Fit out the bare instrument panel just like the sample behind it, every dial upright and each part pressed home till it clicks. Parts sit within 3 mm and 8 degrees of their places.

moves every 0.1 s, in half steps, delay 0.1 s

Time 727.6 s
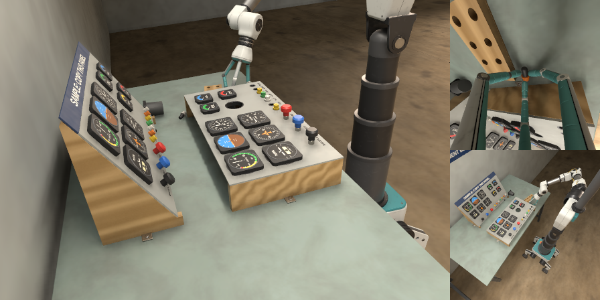C532 R495643579467588467578506438020t500484699i513507700m483509700e561536669

Rt500501500m501500500
Rt500505498i488492496m511494497
Rt500511495i481489492m519489493
Ri484490494m517491494
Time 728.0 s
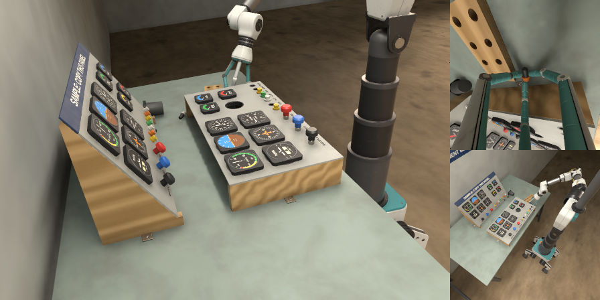C532 R495644579467588467578506438015t500488699i511507699m486507699e561536669

R504494499500498500500t500512495i482489492m517493493
R507472504504490501500i483488492m518493493
R511448509509482502500i482487492
R511438509513470502500t500511496m519493493
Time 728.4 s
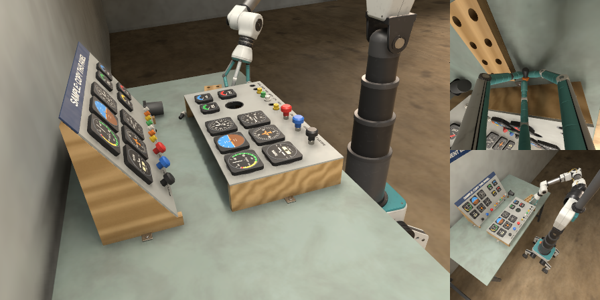C532 R495642580468589467580507440013t500489698i511508699m486506699e561534670

R510444505517462501500t500512496i481487491
R507454502521452500500i481486491m520493492
R505460503525444499500
R505460503529436500500
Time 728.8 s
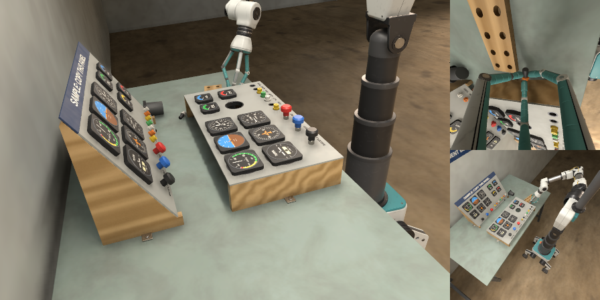C532 R497634581474592470591513460013t500489698i511507699m486506699e561530670

R505458503531428499500
R507458502531424499500e471486486
R507460502531422499500
R507464504531422499500
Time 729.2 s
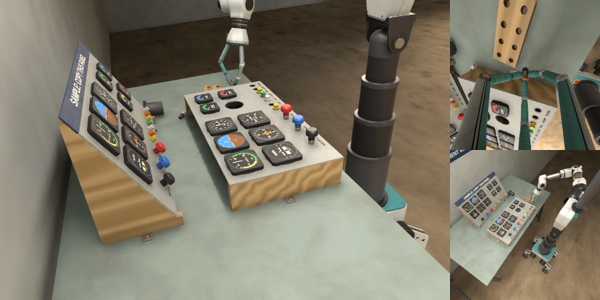C532 R498628583484596478599516500013t500489698i511507699m486506699e556529668

R508466506529422498500
R510474507524430497500
R511482509521438494500
R511490509517444493500
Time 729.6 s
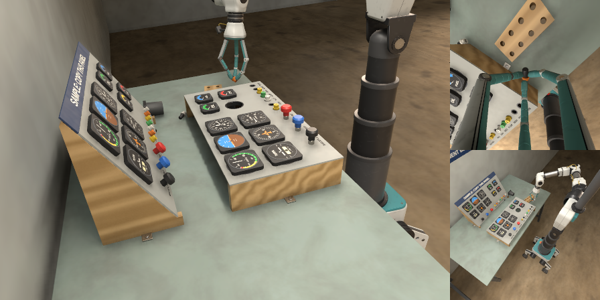C532 R499623585492599488590512543013t500489698i511507699m486506699e552528665

R512494511516444491500i480486491m520494493
R513496515516438489500
R515496516515430487500
R517498516513430486500
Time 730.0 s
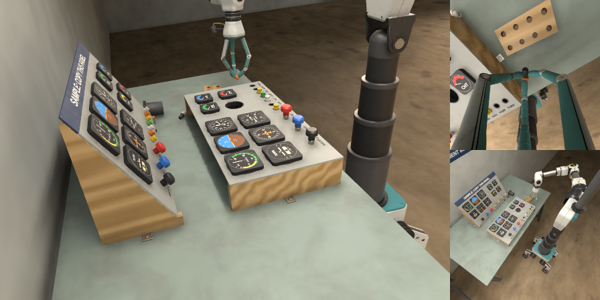C532 R502623588500600496571503570013t500489698i511507699m487506699e549528662

R515498516510434485500e483494486
R514498513508442485500
R512500511506444486500
R512506511505440482500
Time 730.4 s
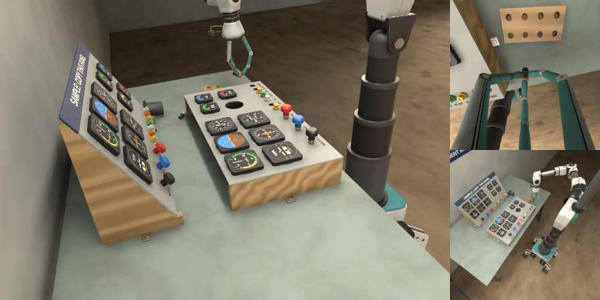C532 R504623591509600503541494591013t500489698i511507699m487506699e546527660

R512512511504434478500
R509520510503428474500
R508526506500424473500
R507532504497422470500
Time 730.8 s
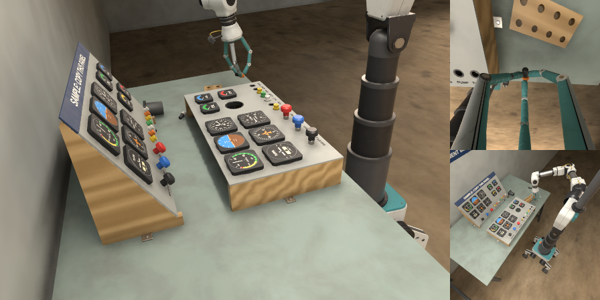C532 R506625593518598510504489599013t500489698i511507699m487506699e541529655

R506536505497422468500i478485489m522494491
R505538503495424468500t500513496i477484489m523493491
R504540501495426468500t500514495i476484488m524492490
R504536501496434472500t500515495i474483487m526491489
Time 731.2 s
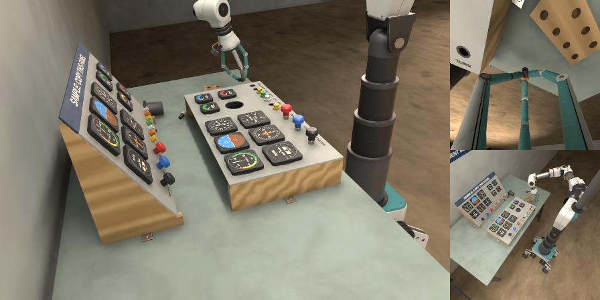C532 R507631595529594519460494592013t500489698i511506699m487507699e536533647

R504532499497444476500t500509497i481488491m518496493
R504520499498462486500
hold
R502500499499492498500i480488491m517494493
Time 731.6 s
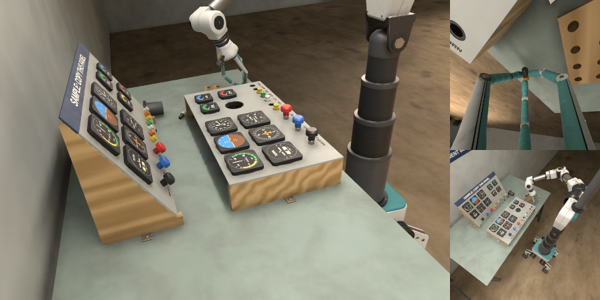C532 R508636595534590527435502576013t500489698i512506699m488507699e533536642

hold
hold
hold
R504514499499490496500
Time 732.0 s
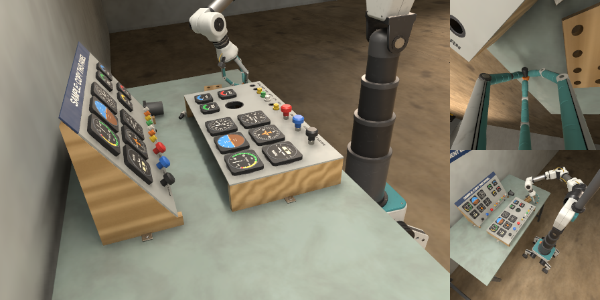C532 R508636595534590527433503575013t500489698i512506699m488507699e533536642

R504530499500480492500
R504540499499480490500i479489491
R501540498t500507498i484492494m513495496
R502526499t500502499i495497498m504498498
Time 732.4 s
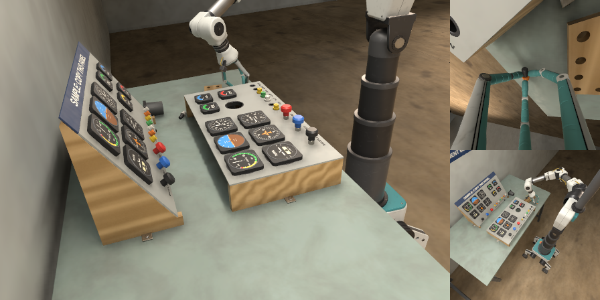C532 R508641596536589530427506569013t500489698i512507699m487507699e531539638

Rt500499500i501500500m500501500
Rt500499500i501500500m499501500
Rt500498500i501500500m498502500
Rt500498500i502500500m497502500
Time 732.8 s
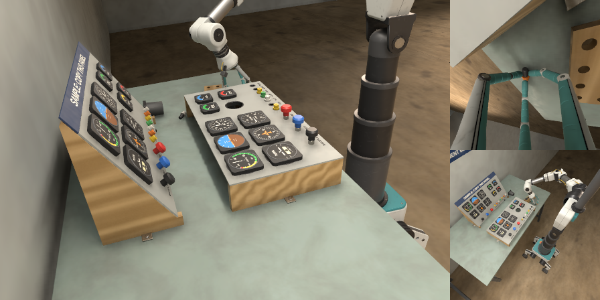C532 R508644596536588530427507568016t500487698i514508699m487508699e531540637

Rt500494500i506503500m495503500
Rt500493501i506504500m495503501
R504498499t500494501i504503500
hold
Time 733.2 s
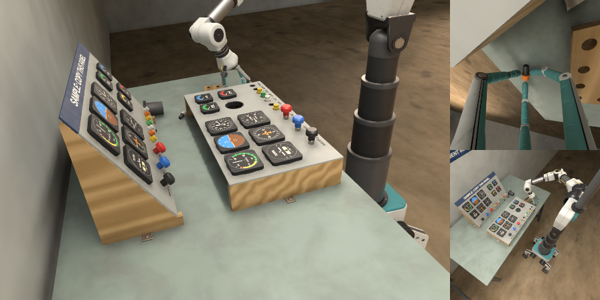C532 R508644596536588530427507568029t500480699i518510699m481511699e531540637

Rt500498501i503502501
Rt500499500
R501498498t500499500
R501496498i504502501
R499492498499502502500
R495476497493508504500i504503501
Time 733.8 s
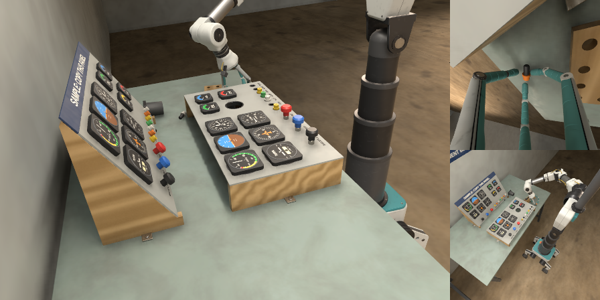C532 R508643596536589530427507568032t500477699i519511699m480511700e531540638

R491460498486516508500i504502501
R493460504478522511500i499500500
R499470511473528514500i498499500
R506484519467534516500
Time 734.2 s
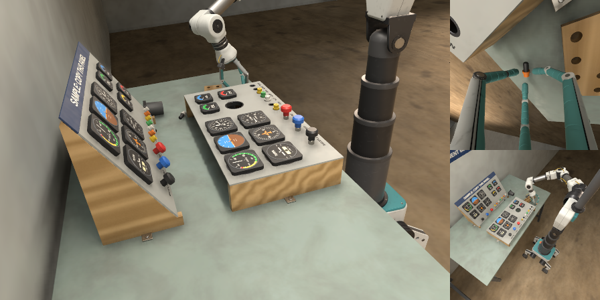C532 R507639595533593517434510574034t500477699i521512700m480511700e536537646

R509490524463540517500
R510492528461542516500
R510494528458542514500
R510494526462540511500
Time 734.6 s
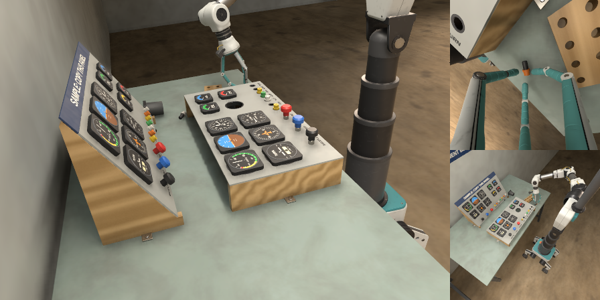C532 R507638598526596490450522584033t500477699i520512700m480511700e549534661

R511496524463538509500
R511496524459540508500
R514498525454542507500
R512498528456540507500
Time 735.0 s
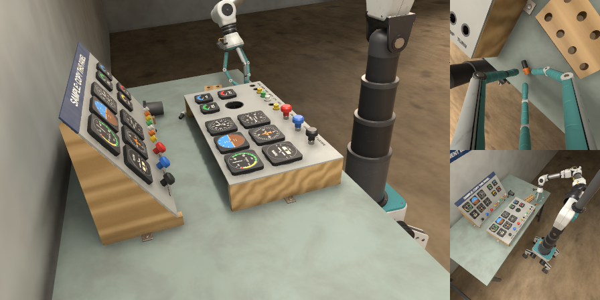C532 R509637600517592464468540586033t500477699i520512700m480512700e563531671

R510498526459538504500
R509500522459536502500
R509502524454538499500
R513504530447542497500
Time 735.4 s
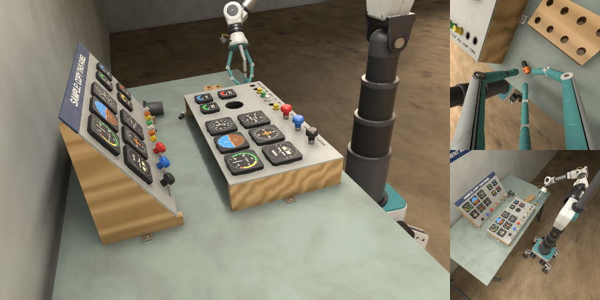C532 R509637602507580440485560579033t500477699i520512700m480512700e573529677

R513504531443544496500
R511504530444542495500
R509504524453536497500
R505500515466526499500
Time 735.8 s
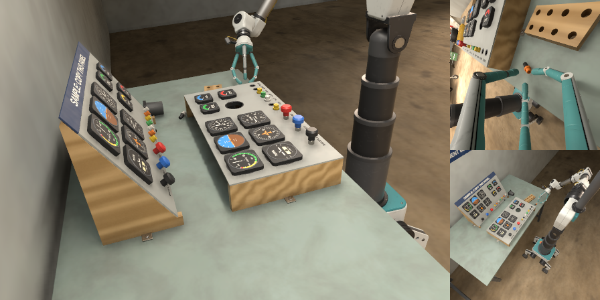C532 R511637606493559419503581559033t500477699i520512700m480512700e579530679

R502498508
R501496502492508500500
hold
hold
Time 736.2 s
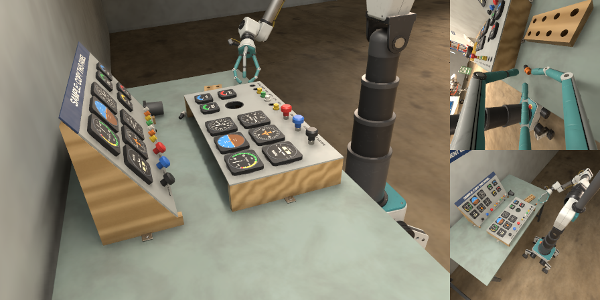C532 R510636607487552415507585551033t500477699i520512700m480512700e580531679

R504498499
hold
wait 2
R500514477500508500500e493510496
R496528459500514500500
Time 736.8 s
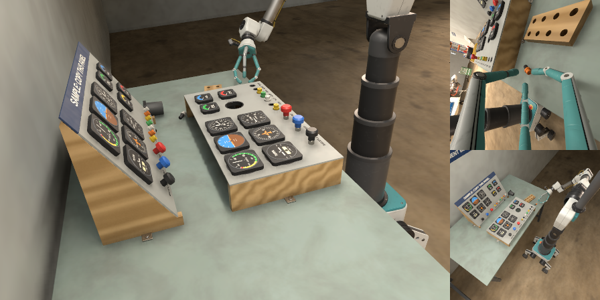C532 R510636607487552415508586551033t500477699i520512700m480512700e580531679

R495536449
R495534456500508500500
R497530470
R499524482
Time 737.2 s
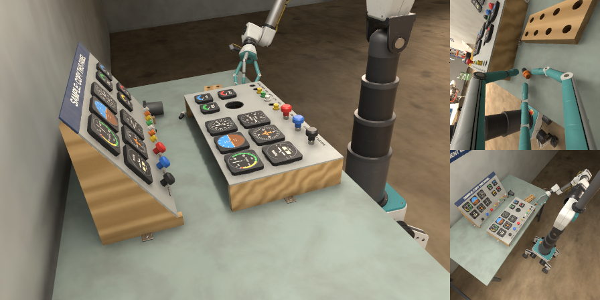C532 R509642600482552416511586550033t500477699i520512700m480512700e579535677

R500518492
R501512498
hold
Rt500502500i497502500m503502500
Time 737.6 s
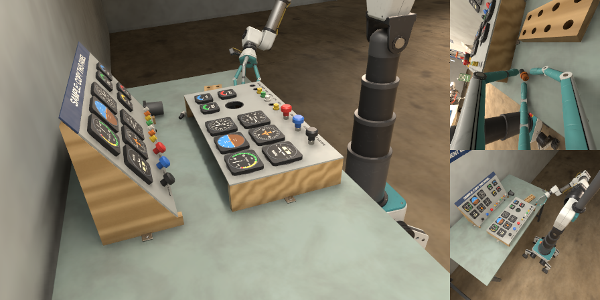C532 R508645599482551416511586550030t500477699i519507699m480507699e578537677

Rt500505500i495501501m505502501
Rm505502501
Rt500505500i495501501m505502501
Rt500505500i494501500m506501500
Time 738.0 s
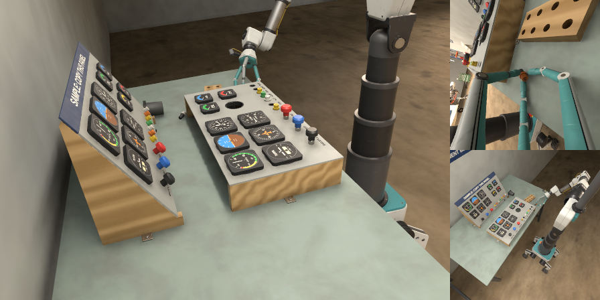C532 R508645599482552416511586550021t500482699i515505699m484505699e578538677

Rt500505500i494501500m506501500
R504502499t500499500i495500500m501503500
Rt500503499i497500499m505501499
Rt500510497i489496496m512497496
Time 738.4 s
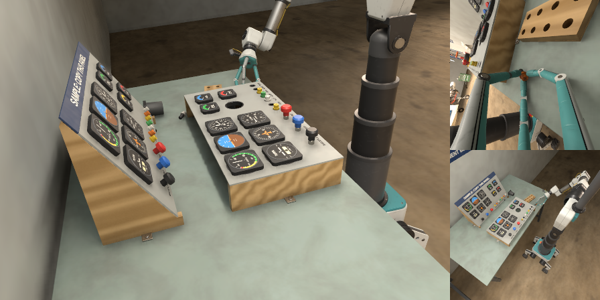C532 R508645599482551416511586550015t500483700i511504699m486504699e578538676

Rt500517494i482492492m520493493
Rt500519493i480491491m522491491
Rt500517494i480490491
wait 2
R506466505506498505500
R509434508511494509500
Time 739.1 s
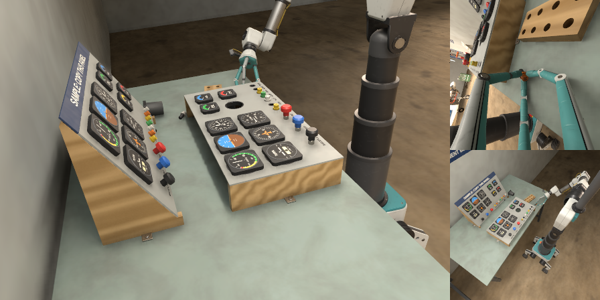C532 R508645598482551416511586550012t500486699i510504699m488504699e578537677

R507412504520488517500
R508410493528484523500t500511496i479489490m522489490
R509416481536478531500
R509418472544474535500
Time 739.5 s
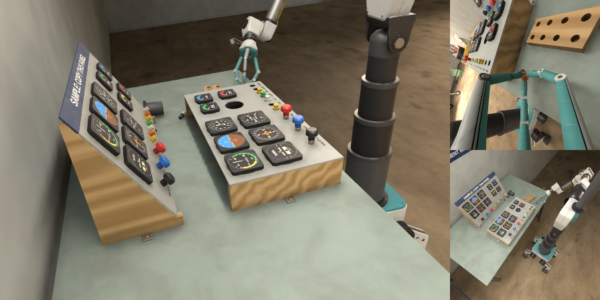C532 R509633599482559421499580560010t500489698i510504699m488504699e582523681

R511422466546472536500
R510426462546470536500
R511434459546468535500
R510444457545468533500
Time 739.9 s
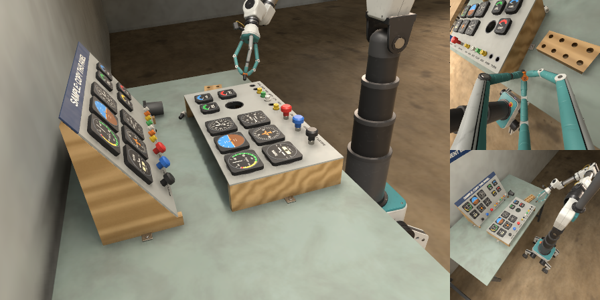C532 R511622595479573435474560576010t500489698i510504699m488504699e585514683

R512456455544468531500
R510468455543470527500t500511497i478490491m522490491
R508478456543470525500
R509486452544468522500
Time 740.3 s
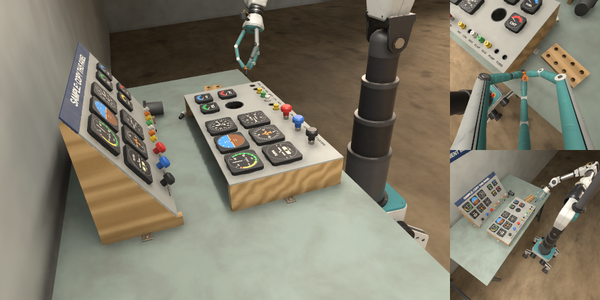C532 R512616589476583450452535581010t500488698i510504699m488504699e583514682

R511492445545466520500
R512496434552460520500
R513496425558456519500e401592446
R512494426559454516500
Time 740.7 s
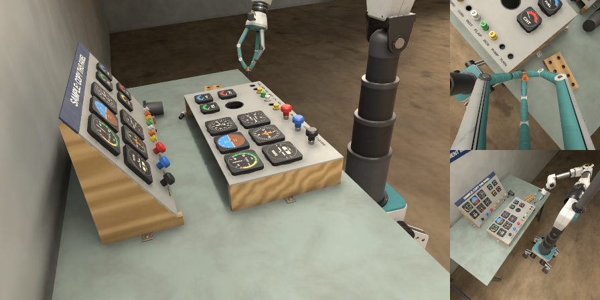C532 R514616581474591467433508574010t500488698i510504699m488504699e572526677

R511492430554458513500i478491490
R511492438551462510500
R514494440546464507500
R514494435545464505500
